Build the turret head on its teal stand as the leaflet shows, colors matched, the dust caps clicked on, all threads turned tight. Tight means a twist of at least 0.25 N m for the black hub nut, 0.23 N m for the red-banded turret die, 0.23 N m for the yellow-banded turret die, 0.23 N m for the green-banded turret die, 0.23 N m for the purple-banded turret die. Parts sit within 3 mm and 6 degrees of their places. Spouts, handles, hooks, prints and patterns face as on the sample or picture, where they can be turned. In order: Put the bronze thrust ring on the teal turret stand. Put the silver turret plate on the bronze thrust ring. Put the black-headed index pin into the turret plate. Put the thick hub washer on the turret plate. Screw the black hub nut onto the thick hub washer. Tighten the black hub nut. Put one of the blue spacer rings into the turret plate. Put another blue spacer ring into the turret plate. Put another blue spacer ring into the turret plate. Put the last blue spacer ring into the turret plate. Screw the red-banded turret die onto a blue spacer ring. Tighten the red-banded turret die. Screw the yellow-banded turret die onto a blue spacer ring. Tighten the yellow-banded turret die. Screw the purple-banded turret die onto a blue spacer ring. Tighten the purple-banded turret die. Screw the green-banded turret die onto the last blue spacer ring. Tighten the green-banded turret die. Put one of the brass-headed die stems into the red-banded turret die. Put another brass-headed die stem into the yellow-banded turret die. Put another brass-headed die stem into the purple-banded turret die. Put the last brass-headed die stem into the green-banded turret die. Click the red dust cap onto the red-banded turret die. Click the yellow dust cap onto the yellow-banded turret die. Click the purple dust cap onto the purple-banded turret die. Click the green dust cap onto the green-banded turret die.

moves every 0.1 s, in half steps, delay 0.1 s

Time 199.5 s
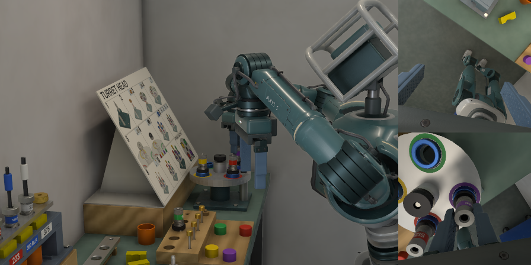C513 R531627749501600499567500575025e602589761 L528590560500600500483500599110e564570503

R499500498499624503500
R499500498499624503500
R500500500499624503500
R500500500499626503500
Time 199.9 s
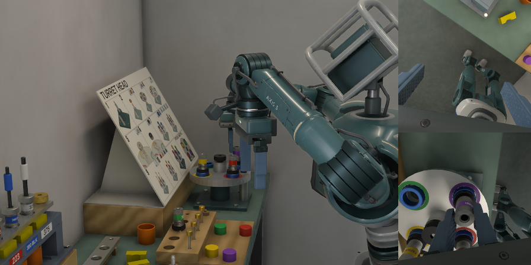C513 R531627749500600499600500496025e603589761 L528590560500600500483500599110e564570503

R500500500499624503500
R500500500499624503500e506492499
R500500500501626502500
R500500500501624502500
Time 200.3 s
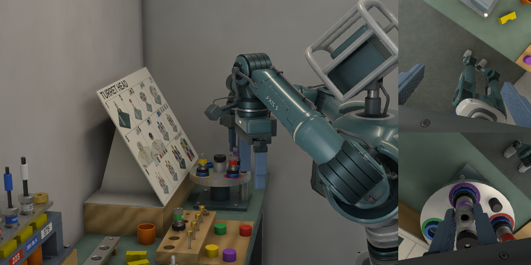C513 R531627749500600499559500419025e603588761 L528590560500600500483500599110e564570503

R500500500501624502500
R500500500501624502500
R502500499501626502500
R502500499501624502500
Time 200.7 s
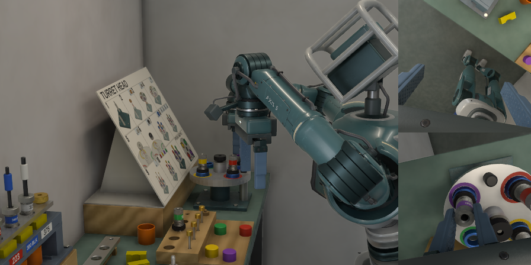C513 R531627749500600500473500404025e603588761 L528590560500600500483500599110e564570504

R502500499501624502500
R502500499500624500500e497494499
R502500499500624500500
R501500497500622500500
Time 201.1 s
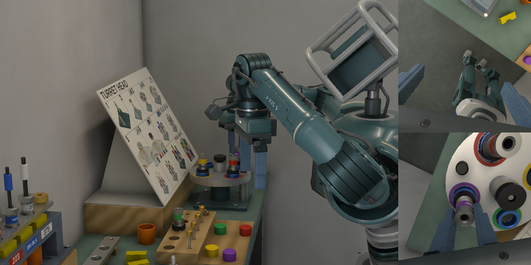C513 R531627749500600501408501461025e603588761 L528590560500600500483500599110e564570504

R501500497500624500500
R501500497500624500500
R501500497500624500500e502494499
R501500497500614500500
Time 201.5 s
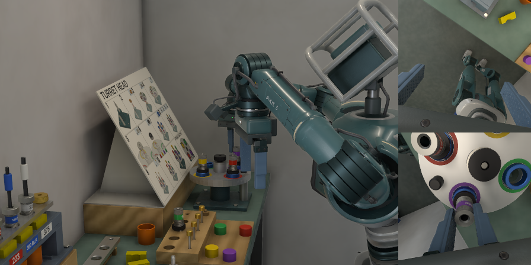C513 R531627749501600501412501547025e602588761 L528590560500600500483500599110e564570503

R499500498501574502500
R499498498501530502500
hold
hold
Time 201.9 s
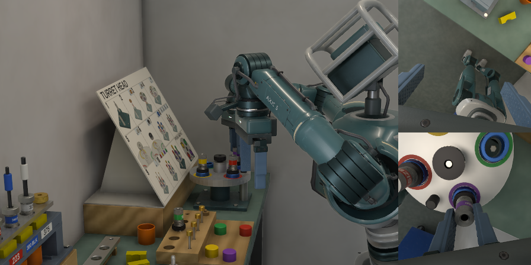C513 R531627749502600500450501586025e602587761 L528590560500600500483500599110e564570504

R499498498500450500510
R499498498500400500509
R500500500500376500500
R501500502500376500500
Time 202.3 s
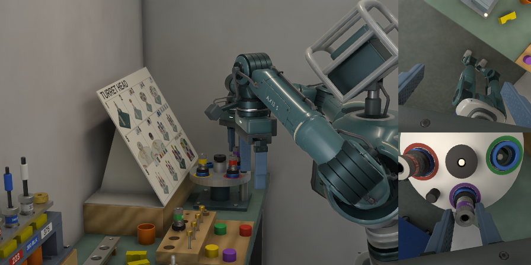C513 R531627749502600500424501565034e602588761 L528590560500600500483500599110e564570504

R501500502500376500500e507498501
R500500500500376500500
R499500498500376500500
R500500500502376499500
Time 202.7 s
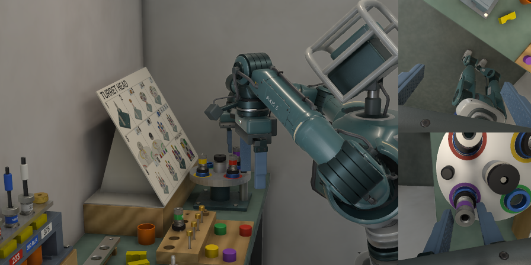C513 R531627749501600501402501481034e603588761 L528590560500600500483500599110e564570504

R498500501502376499500
R500500500500376500500
R500500500500376500500e504498500
R500500500500374500500
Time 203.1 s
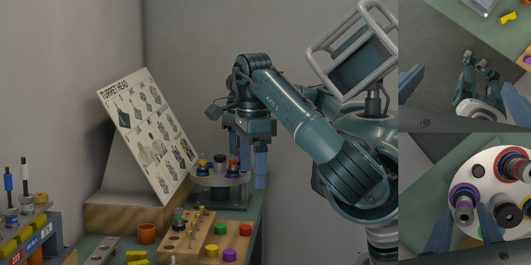C513 R531627749500600501453501412034e603589761 L528590560500600500483500599110e564570504

R499500498500376500500
R500502500500376500500
R500500500500376500500
R500500500502376499500e497496499
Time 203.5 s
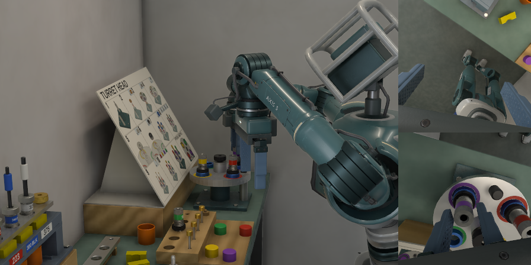C513 R531627749499600500540501408034e603589761 L528590560500600500483500599110e564570504

R500500500502376499500
R500500500500376500500
R500500500500374500500
R500500500500376500500
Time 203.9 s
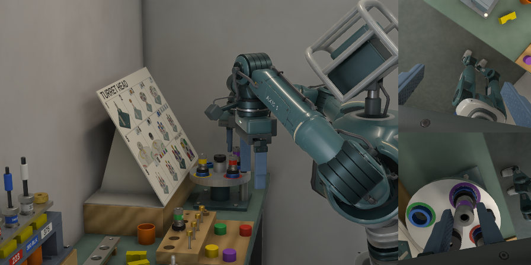C513 R531627749499600499597501474034e603589761 L528590560500600500483500599110e564570503

R500500500502378499500e497496499
R500500500502376499500
R500498500502376499500
R500500500500390500482
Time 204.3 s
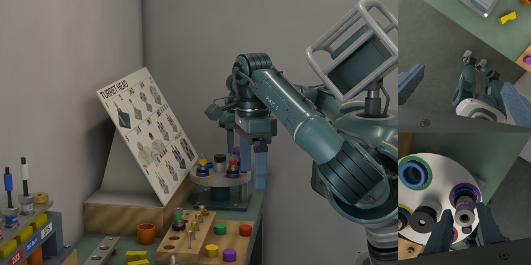C513 R531627749500600499581501559034e603589761 L528590560500600500483500599110e564570503

R500500500500472500500
R500500500500564500500
R499500498500612500500e502494499
R499500498498622501500
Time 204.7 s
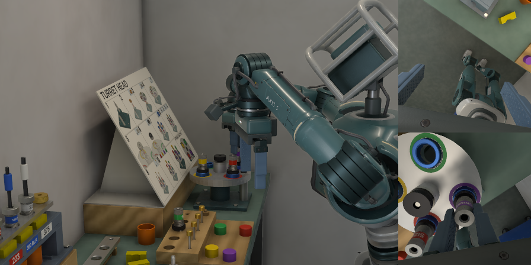C513 R531627749500600499565501576025e603590761 L528590560500600500483500599110e564570503

R499500498498622501500
R499500498498620501500
R500500500498622501500
R500500500499622503500
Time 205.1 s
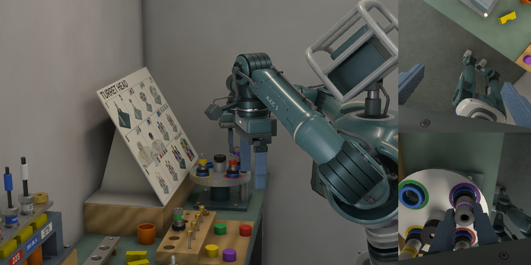C513 R531627749500600499600500499025e603589761 L528590560500600500483500599110e564570504

R500500500501622502500e504494500
R500500500501620502500
R500500500501622502500
R500500500501622502500
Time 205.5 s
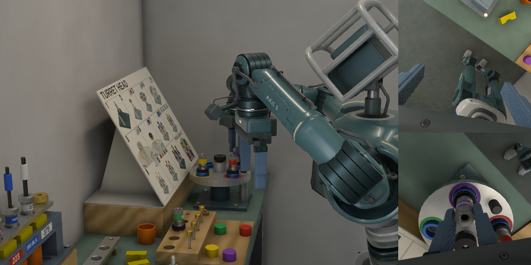C513 R531627749499600500563500422025e603588761 L528590560500600500483500599110e564570503

R500500500501622502500
R500500500501622502500
R500500500501622502500
R502500499500622500500e502492499
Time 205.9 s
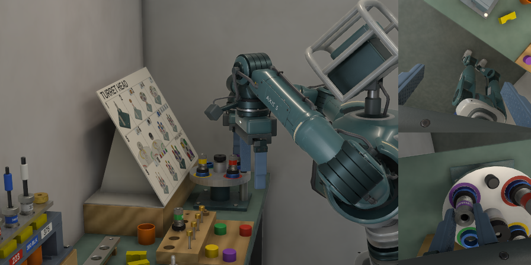C513 R531627749499600501481500402025e603589761 L528590560500600500483500599110e564570503

R502500499500622500500
R502500499500622500500
R502500499498620501500
R502500499498622501500
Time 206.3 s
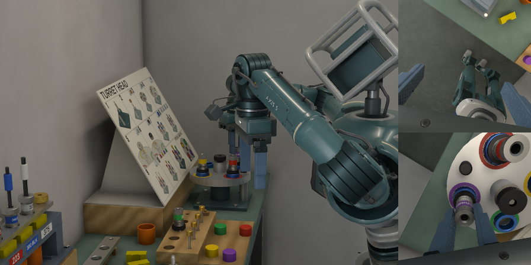C513 R531627749500600501412501452025e603588761 L528590560500600500483500599110e564570503

R501500497498620501500
R501500497500622500500
R501500497498622501500e502492499
R501500497498614501500
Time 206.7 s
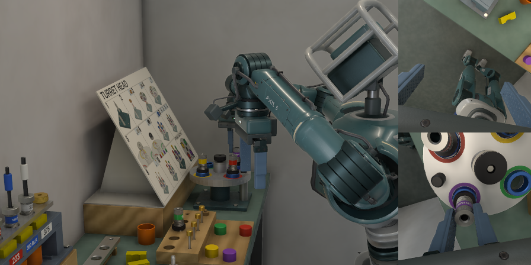C513 R531627749501600501407501536025e602588761 L528590560500600500483500599110e564570504

R499500498500574500500
R499498498500528500500
hold
hold
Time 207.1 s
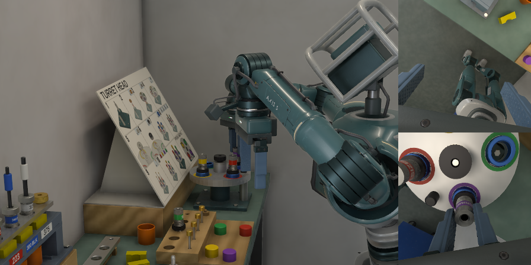C513 R531627749501600500439501579025e602587761 L528590560500600500483500599110e564570504

R499498498500452500521
R499498498500404500500
R500500500500382500500
R501502502500378500500
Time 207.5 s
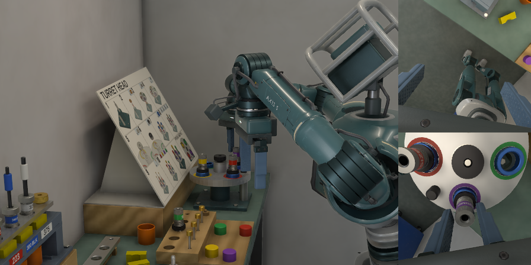C513 R531627749501600500417501556038e602588761 L528590560500600500483500599110e564570503

R501500502502378499500
R500500500502378499500e504494500
R500500500500378500500
R500502500500378500500
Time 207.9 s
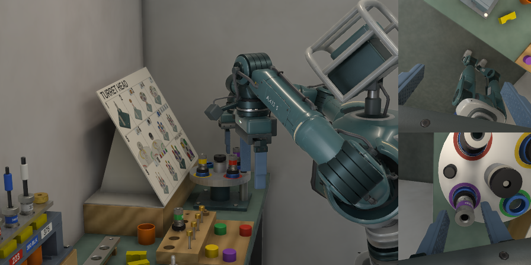C513 R531627749501600501404501473046e603588761 L528590560500600500483500599110e564570503

R500512500500380500500
R499522498502382499500
R500532500502382499500
R500536500500388500500
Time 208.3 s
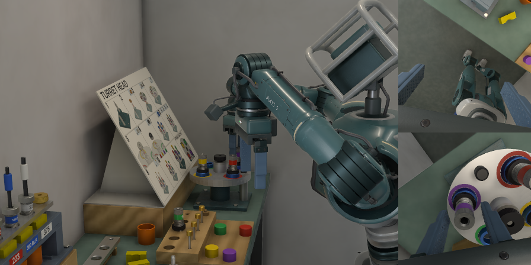C513 R531630749499600501459501409046e604589762 L528590560500600500483500599110e564570503

R500530500500426500500
R500518500500472500460
R500508500500496500460
R500502500500500500460
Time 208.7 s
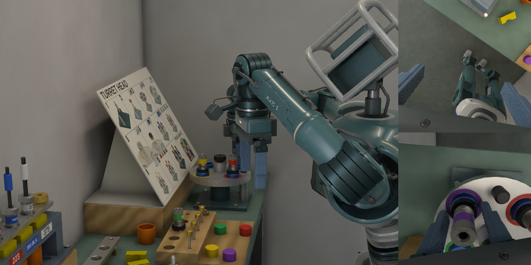C513 R531636749499600501512501401043e604591762 L528590560500600500483500599110e564570503

R499500498500500500464
hold
hold
R500500500500550500500
R500500500498598501500e502494499
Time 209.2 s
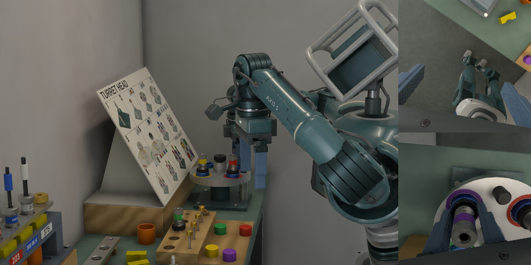C513 R531636749499600501512501401035e604591762 L528590560500600500483500599110e564570503

R500500500498620501500
R500500500498622501500
R500500500498620501500
R500500500499622503500
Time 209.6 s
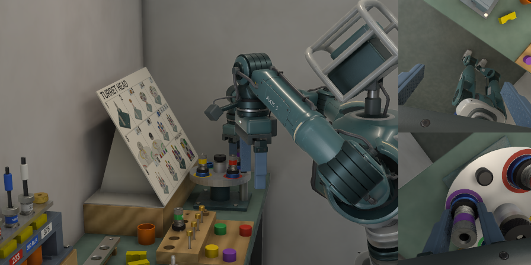C513 R531636749500600502439501420035e604590762 L528590560500600500483500599110e564570503

R500500500500468500500
hold
hold
hold
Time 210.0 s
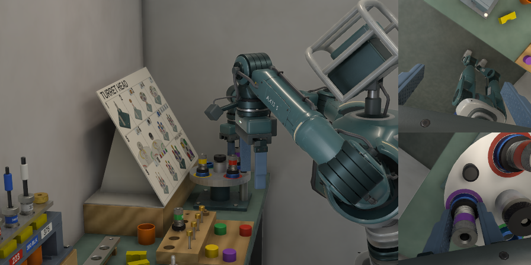C513 R531636749499600501430500428035e604591762 L528590560500600500483500599110e564570503

hold
R500500500502538499500
R500500500501576497500
R500500500501592497500
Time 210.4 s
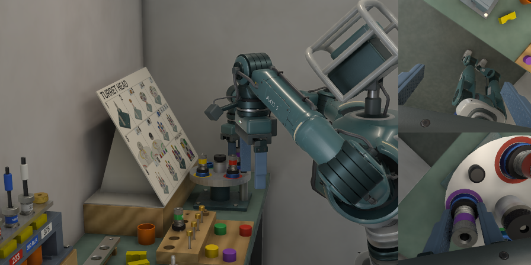C513 R531636749499600501428500430035e604591762 L528590560500600500483500599110e564570503

R502500499502586499500e497494499
R500500500502558499500
R500500500500530500500
hold
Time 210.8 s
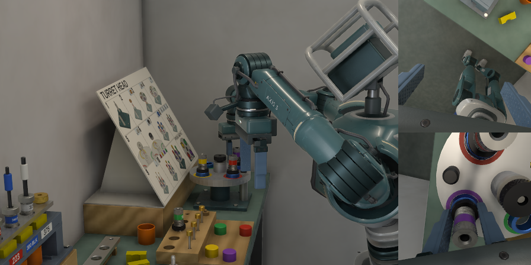C513 R531636749501600501403501475036e604590762 L528590560500600500483500599110e564569503

hold
R501500502500506500510
R501500502500506500509
R500500500
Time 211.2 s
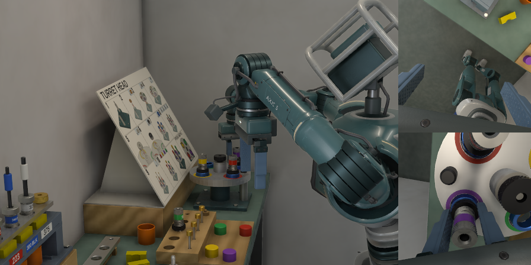C513 R531636749501600501402501479040e604590762 L528590560500600500483500599110e564570503

hold
R499496498
R500482500
R500460500
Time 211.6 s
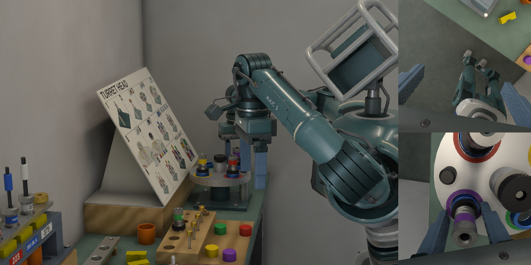C513 R531636749501600501402501481045e604590762 L528590560500600500483500599110e564570503

R499432498500498500500
R495416491500490500500
R480438461500458500500
R464472428501424497489e449468487
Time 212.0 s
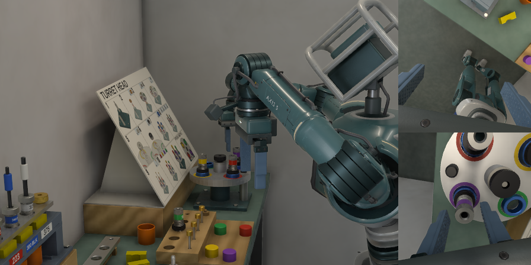C513 R531623748501600501402501478045e601588761 L528590560500600500483500599110e564570503

R454494409501404497500
R452498406501400497500
R453504405499398498500
R453506405500398500500
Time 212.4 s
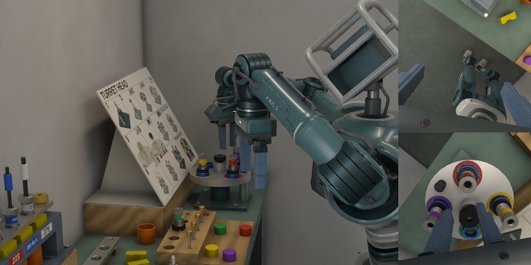C513 R522619731501600502434503425034e589582758 L528590560500600500483500599110e564570504

R452508403500396500500
R452508403499396498500e427482460
R451512404499396498500
R451512404500396500500
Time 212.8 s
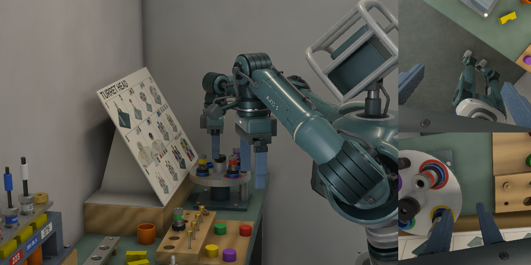C513 R512621711501600502503502400034e573579751 L528590560500600500483500599110e564570504

R452516406500398500500
R452516406498398501500
R453516405497398499500
R452514403500396500500
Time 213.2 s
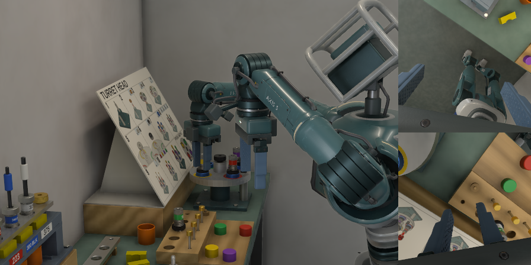C513 R502624691499600502570502429034e558579739 L528590560500600500483500599110e564570503

R451514404500396500500
R453516405500398500500e444508421
R458526418500410500500e456510430
R468536435501426502500
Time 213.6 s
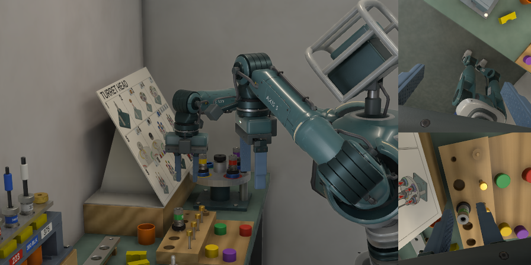C513 R492627671499600500600501496034e544581723 L528590560500600500483500599110e564570504

R480540461498454501500
R491538484498480501500
R497524499
hold
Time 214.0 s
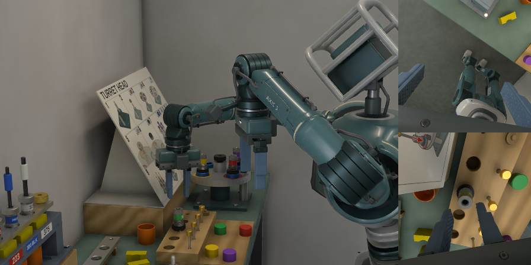C513 R487635661499600500595501531034e539585715 L528590560500600500483500599110e564570503

hold
hold
R502514499500500500500
R501528497500498500500
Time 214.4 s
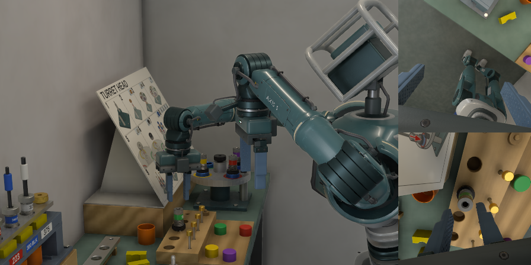C513 R487636661499600500595501532034e539585716 L528590560500600500483500599110e564570503

R501540497
R500540500500498500500
R500536500500498500500
R500528500
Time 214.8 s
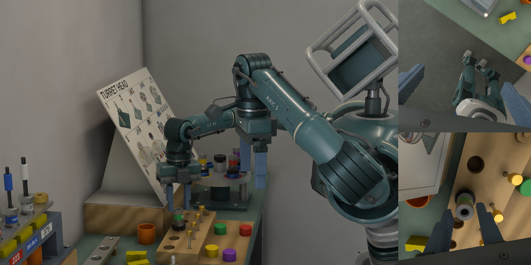C513 R487644661499600500594501533034e539589716 L528590560500600500483500599110e564570503

hold
R500506500
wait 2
R500498500500500500482
hold
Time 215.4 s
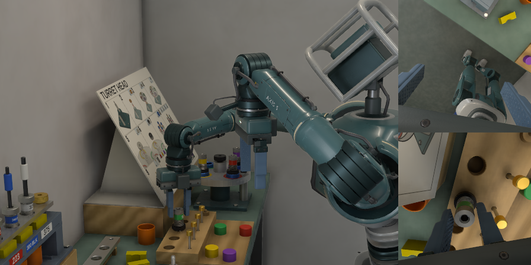C513 R487647661499600500594501533034e539591716 L528590560500600500483500599110e564570503

hold
hold
hold
hold
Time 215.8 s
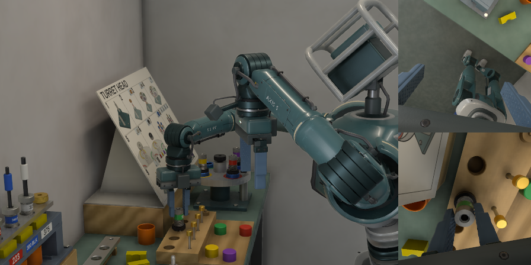C513 R487647661499600500594501533026e539591716 L528590560500600500483500599110e564570503

hold
hold
R500492500
R500474500
R501446511500498500500
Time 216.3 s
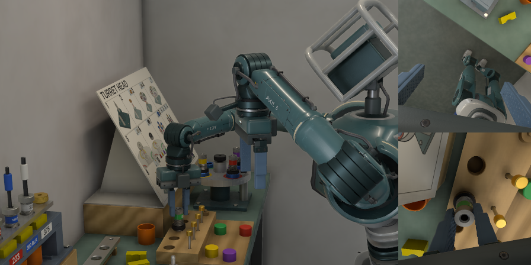C513 R487646661499600500594501533025e539590716 L528590560500600500483500599110e564570503

R506424527500492500500
R511420553500486500500
R517432575500478500500
R520440592500474500500
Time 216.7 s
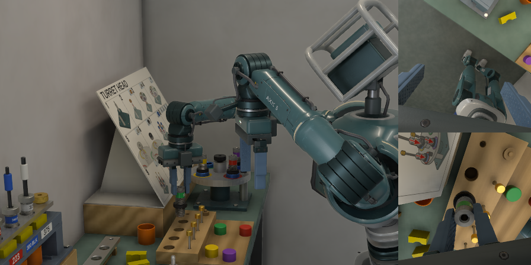C513 R489631669499600500591501540025e541584720 L528590560500600500483500599110e564570503

R522444596500474500500
R522444596502474499500
R522444596502474499500
R522444596502474499500
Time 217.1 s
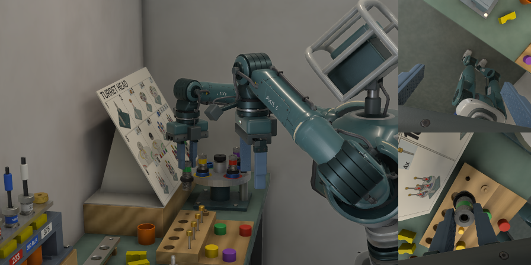C513 R494619689499600499582501557025e551581733 L528590560500600500483500599110e564570503

R522446596500474500500
R522448596500472500500e547476535
R521452598502472499500e549468530
R523460602502472499500e551470529
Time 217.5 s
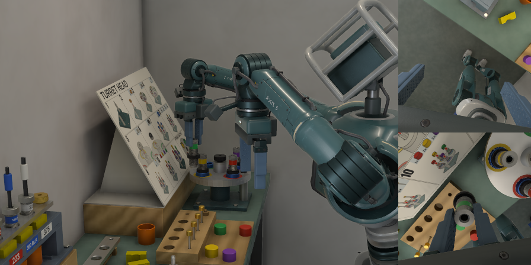C513 R498609709499600499569502572025e561577742 L528590560500600500483500599110e564570503

R525472605500472500500e552482531
R524484608500470500500e546496529
R523494611502468499500e540508526
R522500609502468499500e536512523
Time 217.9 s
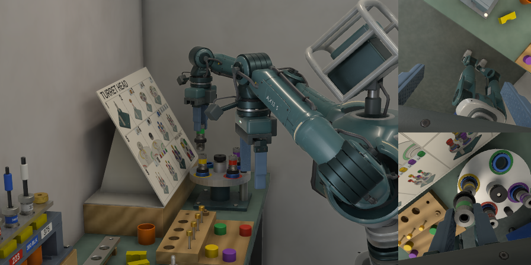C513 R503604731499600498552502585025e571574748 L528590560500600500483500599110e564570503

R524508604502470499500
R519522588502476499500
R512546555500484500500
R505556525500492500500
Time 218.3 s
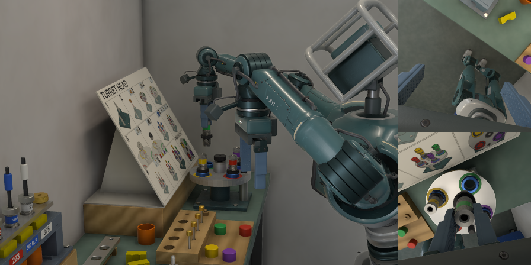C513 R508607751500600499535501594025e578577752 L528590560500600500483500599110e564570503

R502550508
R500532500
R501514497
hold
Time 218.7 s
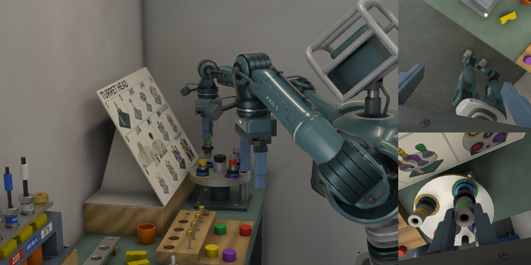C513 R508617753500600499533501594025e580581755 L528590560500600500483500599110e564570503

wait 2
R500498500
R500500500
R500512500
R501524502
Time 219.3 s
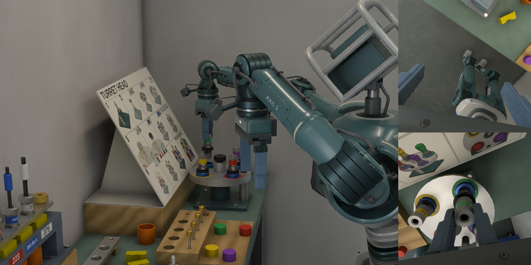C513 R508617753500600499533501594025e580581755 L528590560500600500483500599110e564570503

R501532502
R500532500
R500528500
R500522500
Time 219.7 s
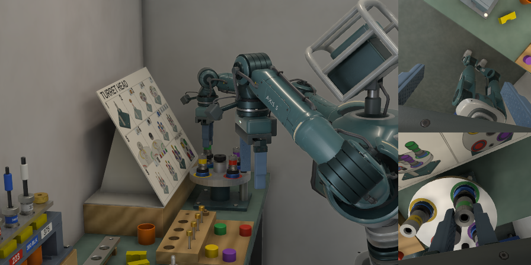C513 R508624753500600499533501594025e581584756 L528590560500600500483500599110e564570503

R500512500
hold
hold
hold
R498500501499548503500
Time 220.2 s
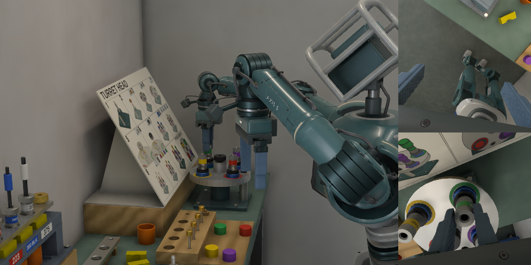C513 R508626753500600499533501594025e582585756 L529590560500600500483500599110e564570503

R498500501499594503500e503494501
R498500501499618503500
R498500501499618503500
R499500503499618503500
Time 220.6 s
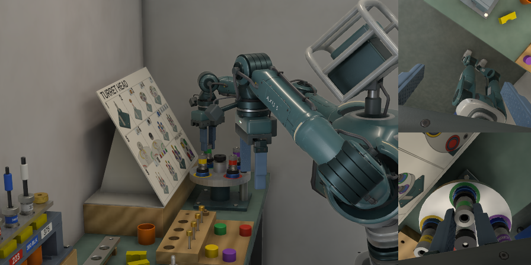C513 R508626753500600499577501564025e582584756 L528590560500600500483500599110e564570503

R499500503499618503500
R499498503500618504500e503494501
R499498503502620503500
R499498503502618503500
